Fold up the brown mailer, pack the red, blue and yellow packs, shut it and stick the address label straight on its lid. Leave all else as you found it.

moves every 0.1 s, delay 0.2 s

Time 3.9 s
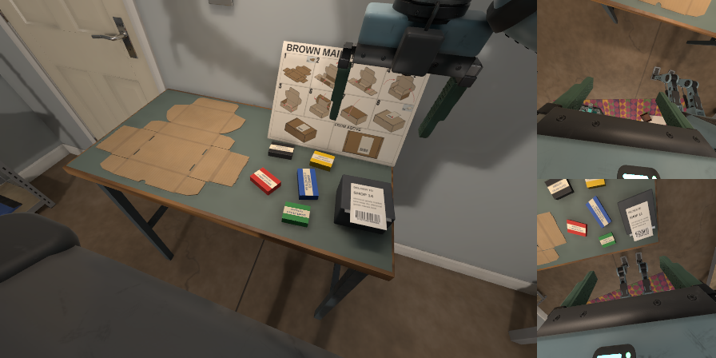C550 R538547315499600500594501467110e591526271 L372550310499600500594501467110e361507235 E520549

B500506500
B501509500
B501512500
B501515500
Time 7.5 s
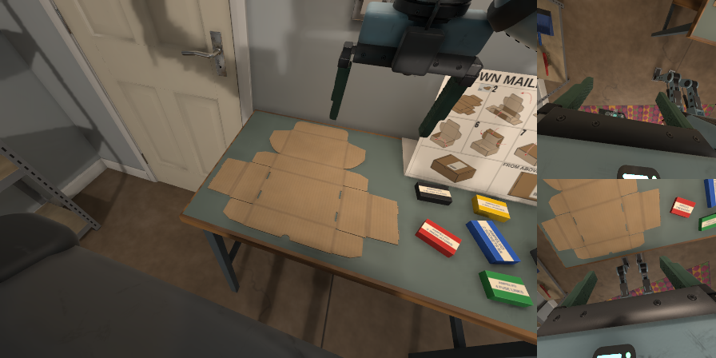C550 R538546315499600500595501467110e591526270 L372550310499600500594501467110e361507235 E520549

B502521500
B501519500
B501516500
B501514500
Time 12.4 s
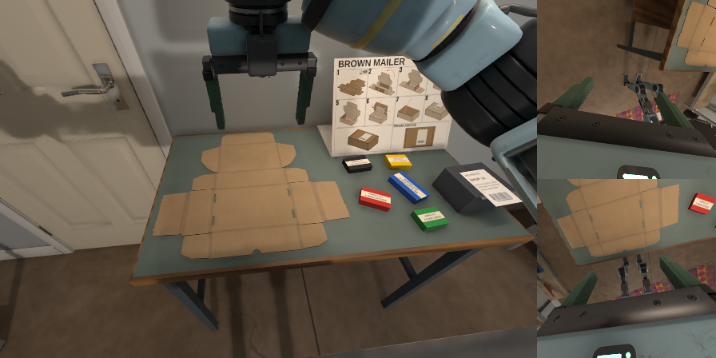C547 R497547323499600500599501512110e564526306 L367587295538592505592462497110e355546214 E494547

L537522543496501497500e510516548
L537523543495499499500e514513548
L538522541495498501500e517510548
L539519540495498503500e520505546
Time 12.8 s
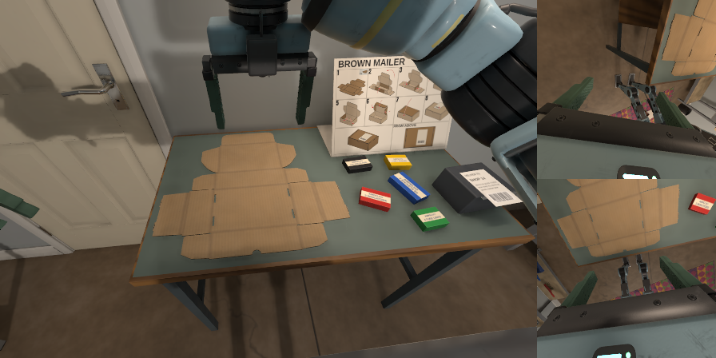C547 R497547323499600500599501512110e564526306 L380595311542591500591458498110e360553236 E494547

L540518537495498505500e523503546
L540514535495498506500e526501544
L540511533496498507500e528498541
L538509531497498508500e529495538
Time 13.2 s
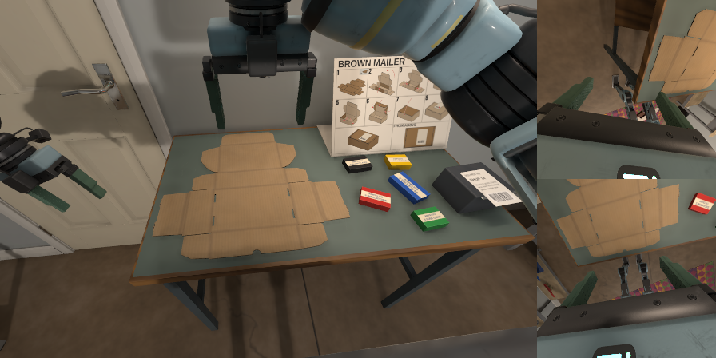C547 R497547323499600500599501512110e564526306 L398603328536593493593464504110e370555256 E494547

L536506528499499509500e529493534
L534503526500499510500e530491531
L532501524500499510500e531491528
L529500522501498510500e530490525
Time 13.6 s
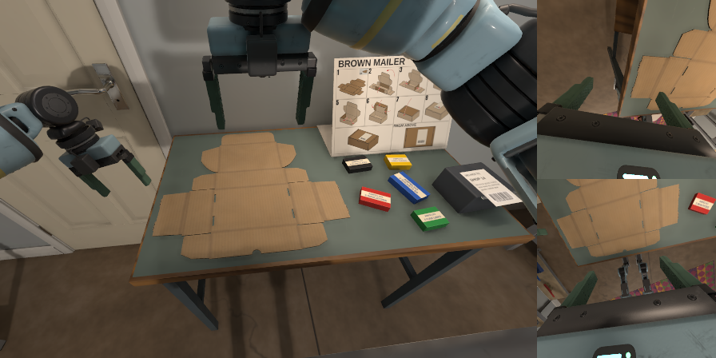C547 R497547323499600500599501512110e564526306 L413606341523597491597477507110e383552272 E494547

L526499520502498509500e528489522
L524496518503499509500e526489518
L521496515503499509500e524491515
L518495514503499508500e522491512
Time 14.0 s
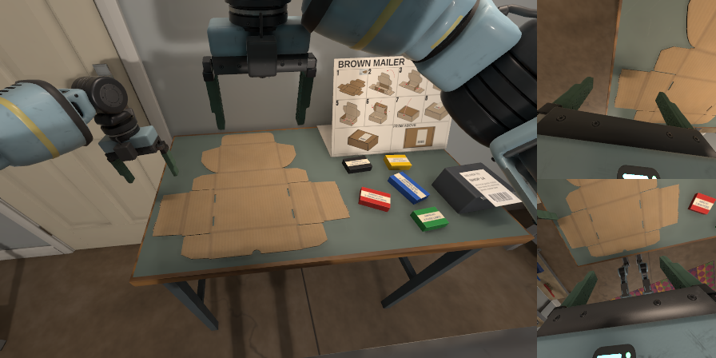C547 R497547323499600500599501512110e564527306 L425605350509599493599491509110e396547282 E494547

L516495512503499506500e519492510
L513495510502499505500e517493508
L510495508502499505500e515493507
L508497506502500504500
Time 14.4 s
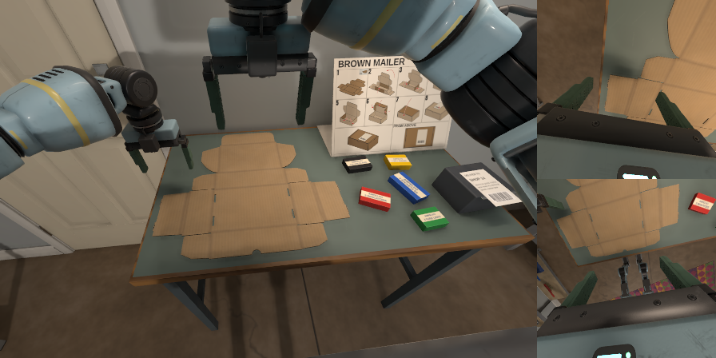C547 R497547323499600500599501512110e564526306 L432603356499600497599501511110e405544286 E494547

L506498505502500502500
L503499502501500501500
hold
hold
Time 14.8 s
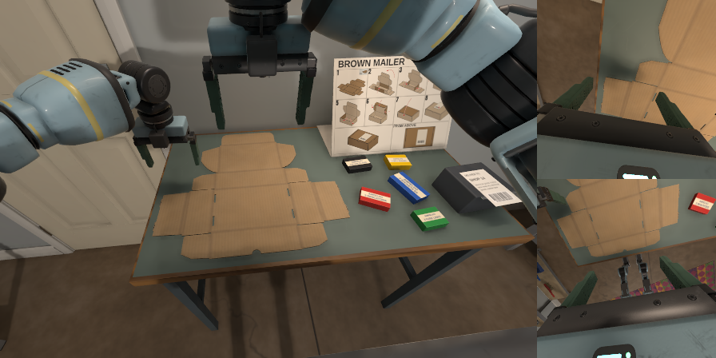C547 R497547323499600500599501512110e564526306 L435602358495600499599505511110e408542288 E494547

R502503502500500500484 L500501500500500500478
R511518513e516497499 L500506500
R520535525500500499470e527493497 L500511500500500500462
R526543531e527495497 L501513500
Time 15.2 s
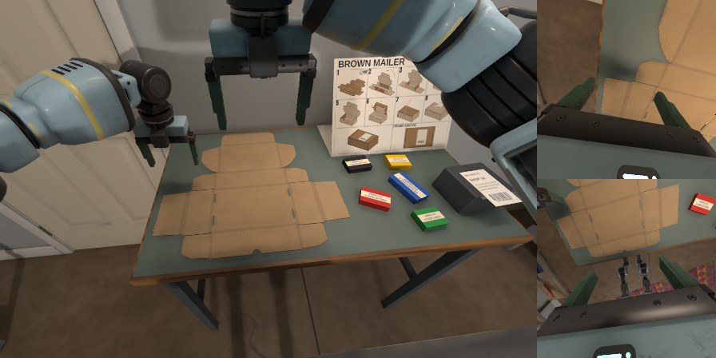C547 R499550325499600500599501512094e567526306 L435603358495600500599505511089e408543288 E494547

R526543532500500499482e521506499 L501512501500500500469
R526543531e517516501 L500513500
R525543530500500499483 L500513500500500500470
R525542531501500499500 L500511500
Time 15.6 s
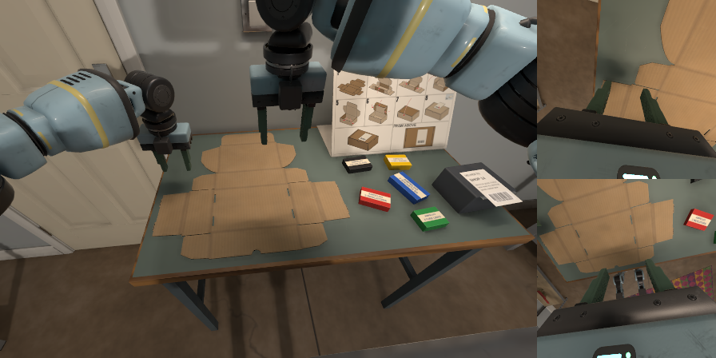C547 R510569339501600500599499512063e577528305 L435608358495600499599505511044e408546288 E494547

R525545531500500499482 L500514499500500500470
R525543531500500499500 L500512500
R525543530501501498482 L500511500
R525542530 L500507500
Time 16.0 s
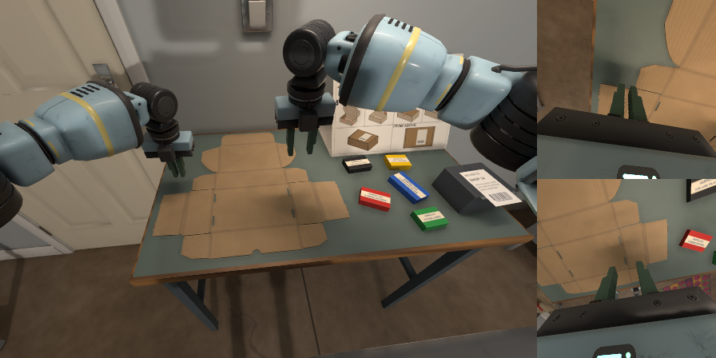C547 R522591354503600500599497512025e580539306 L435614358495600500599505511000e409549288 E494547

R525542531501500499483e495518501
R525543531e490518502
R522540528501500499500
R514525517
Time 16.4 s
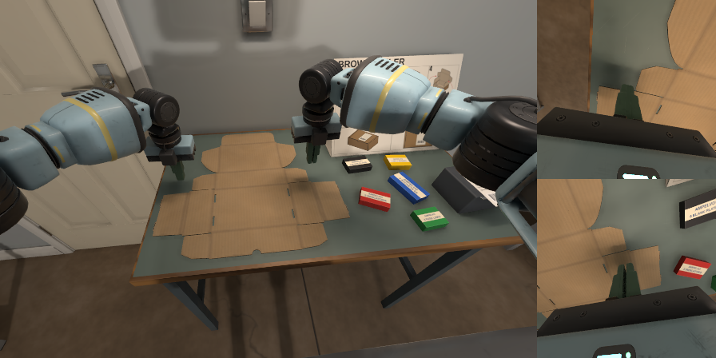C547 R533610368505600500599495511000e578548306 L435616358495600500599505511000e409550288 E494547

hold
hold
R499499500500500500500
hold
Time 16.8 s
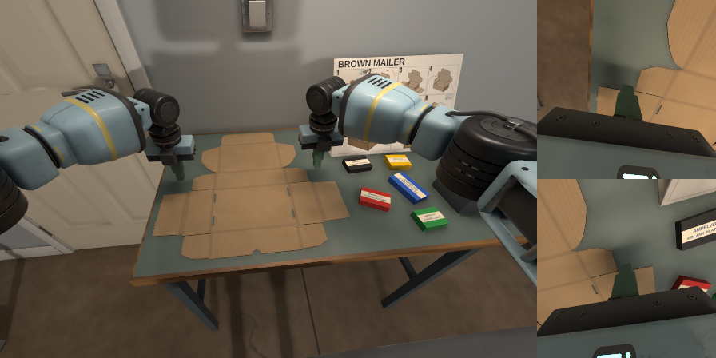C547 R536614370505600501599495511000e576551307 L435616358495600500599505511000e409550288 E494547

R499500500
hold
L500500500
R499510501 L500509502
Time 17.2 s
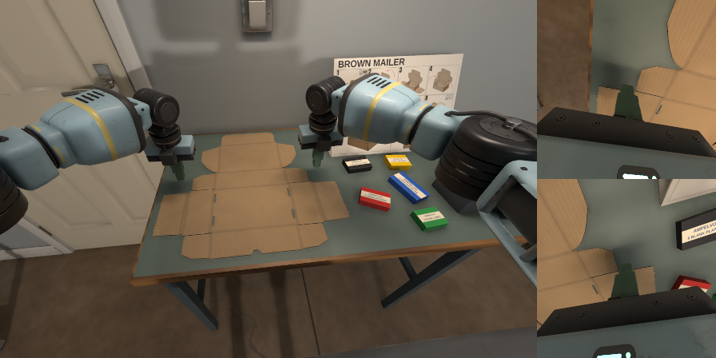C547 R535614370505600501599495511000e575551306 L435616358495600500599505511000e409550288 E494547

R498528502 L500524505
R498536502 L500531505499500500500
R499528502 L500524503
R499515500 L500512501
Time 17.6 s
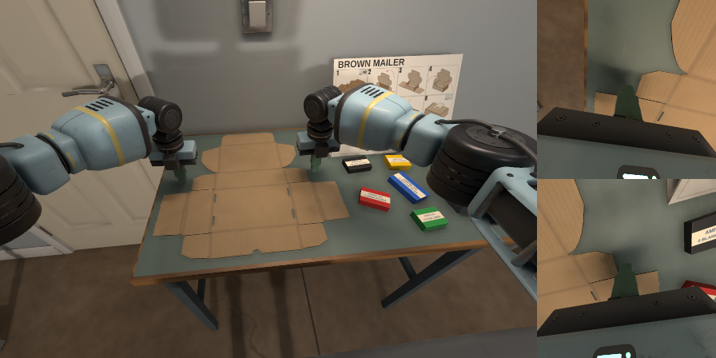C547 R535623371505600500599495511000e572556306 L435624359495600499599505511000e413555289 E494547

hold
hold
R491506498 L506503500
R484504498 L511501501
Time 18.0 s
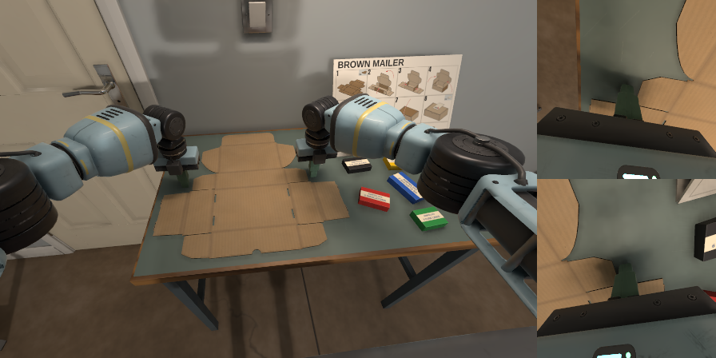C547 R535626372505600501599495511000e571558307 L435626360495600500599505511000e414556290 E494547

R483500498 L512501501
R491496498
R495490499500500502500
R493484500499500506500e508490500
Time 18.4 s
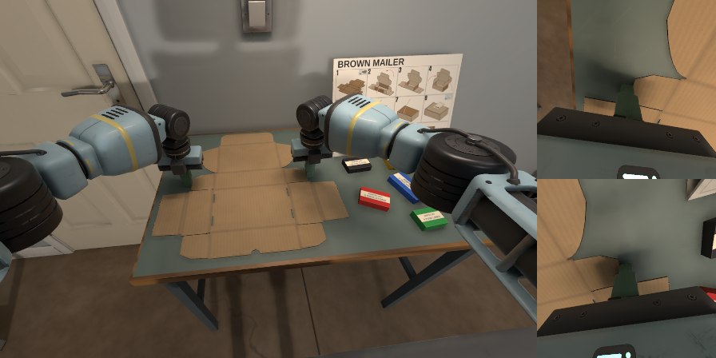C547 R532624371506600501599494511000e569558306 L437626360494600499599506511000e416556290 E494547

R489479499499500512500 Le501497501
R483477498498499516500
R475479497498499517500
R467486496498500515500
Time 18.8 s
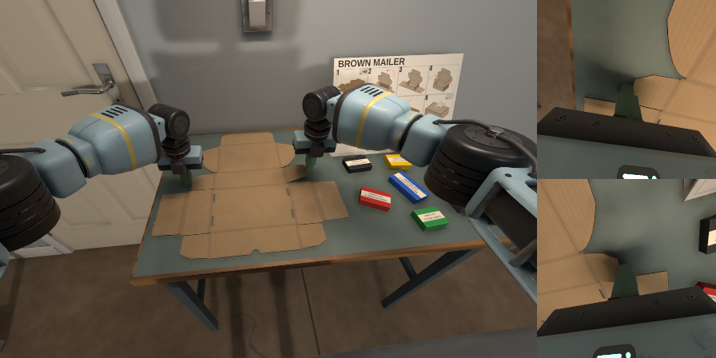C547 R528615371489599499599511511000e574554307 L437626360494600499599506511000e416555290 E494547

R460497495499500511500 L504501500500500499500
R461504496500500505500
R464511496500500503500 L502501500
R471518497500500503500
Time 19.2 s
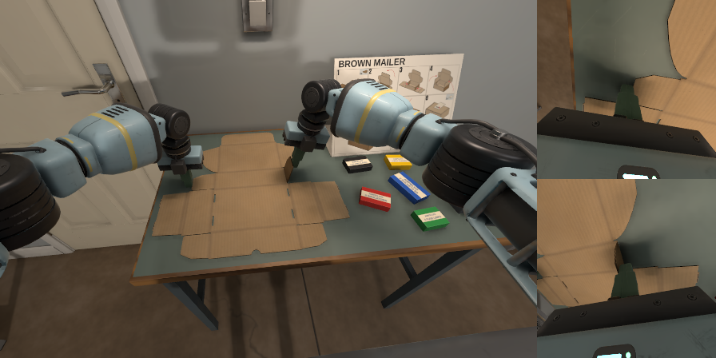C547 R514614369477597498597523511000e570555307 L438626360494600499599506511000e416555290 E494547

R481520498
R489518499500500502500
R494515500
R497513500
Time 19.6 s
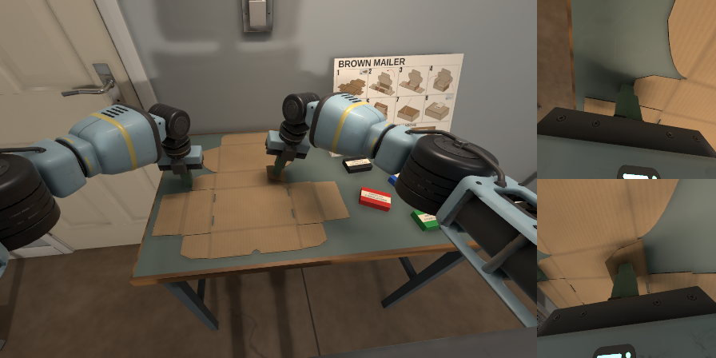C547 R504621368474596497596527510000e563560306 L438626360494600499599506511000e416555290 E494547

R499508500 L505503500
L507504501
L506500501
L505496500
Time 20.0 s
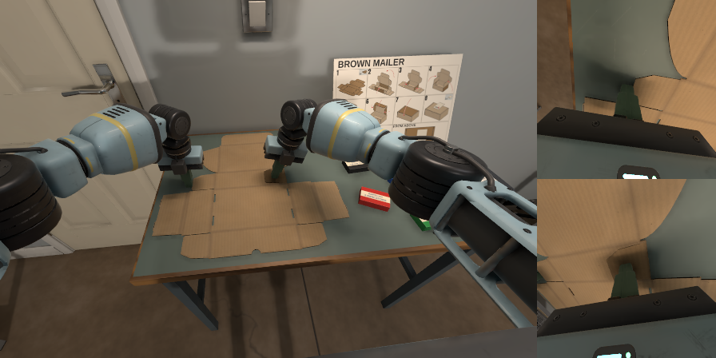C547 R504623368473596498596527510000e561561306 L438626361494600499599506512000e417555290 E494547

L505490500500500497500
L507485501500500494500
L511480502501501488500
L517476502502501483500
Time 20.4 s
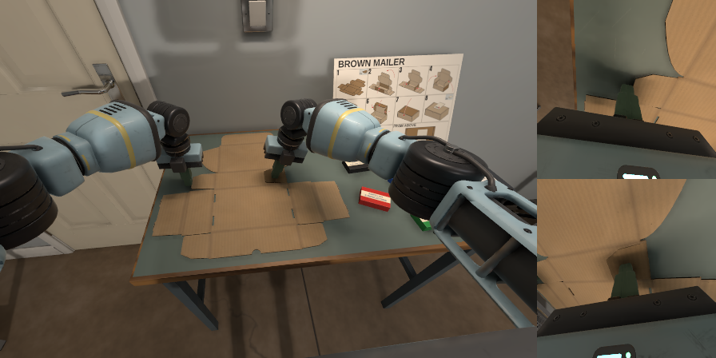C547 R504623368473596498596527510000e561561306 L438622360497600499599503512000e415554290 E494547

L525478503502500482500
L533485504501500485500
L540497505501500490500
L540504505501500495500e520502506
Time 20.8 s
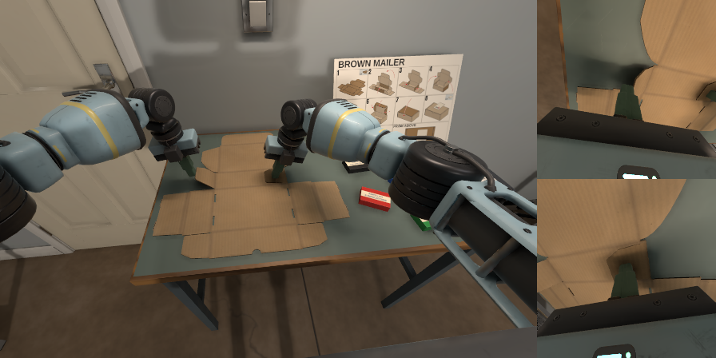C547 R504623368473596498596527511000e561561306 L447613361519598502597480511000e411553289 E494547

L535512504500500497500e523505506
L529519504500500497500e523510505
L520522502500500497500
L511517502
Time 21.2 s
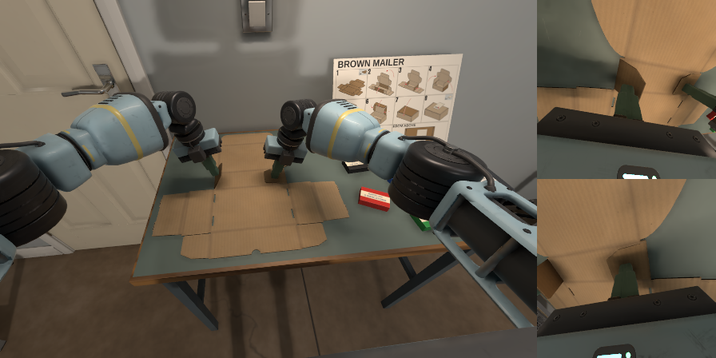C547 R504623368473596498596527510000e561561306 L462618363525597502596475511000e420555291 E494547

L505513502500500499500
L503510501500500499500
L501506501
hold
